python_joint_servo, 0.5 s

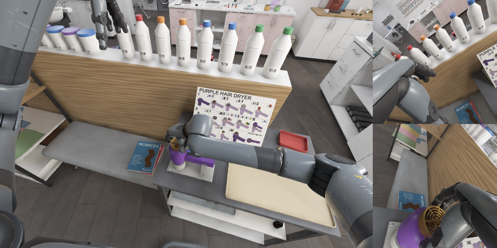R joints 50 33 -74 103 37 -51 32, 515 88 1046, 2 0 -100, 59 81 1, 68, tips 17 4 124, 27 89 125, 6 89 125, -13 40 66. L joints 59 59 -12 113 64 -112 44, 561 251 1471, 0 0 -100, -100 0 0, 96, tips 17 13 122, 29 -106 123, 6 -107 125, -18 -107 121. Torso joints 873. Base. Camera 128 8 1625, 66 7 -75, 10 -99 0
right.servo_j([0.879, 0.574, -1.284, 1.797, 0.645, -0.888, 0.563])
right.gripper.move(0.068)
right.move_thumb(0.017, 0.004, 0.124)
right.move_index(0.027, 0.089, 0.125)
right.move_middle(0.006, 0.089, 0.125)
right.move_ring(-0.013, 0.040, 0.066)
left.servo_j([1.031, 1.022, -0.203, 1.979, 1.112, -1.955, 0.760])
left.gripper.move(0.096)
left.move_thumb(0.017, 0.013, 0.122)
left.move_index(0.029, -0.106, 0.123)
left.move_middle(0.006, -0.107, 0.125)
left.move_ring(-0.018, -0.107, 0.121)
torso.move(0.873)
base.move(0.000, 0.000, 0.000)

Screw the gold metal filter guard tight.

right.servo_j([1.124, 0.522, -1.281, 1.502, 1.677, -0.918, -0.784])
right.gripper.move(0.057)
right.move_thumb(0.017, 0.009, 0.124)
right.move_index(0.027, 0.085, 0.125)
right.move_middle(0.006, 0.084, 0.125)
right.move_ring(-0.013, 0.040, 0.067)
left.servo_j([1.033, 1.022, -0.204, 1.979, 1.113, -1.956, 0.760])
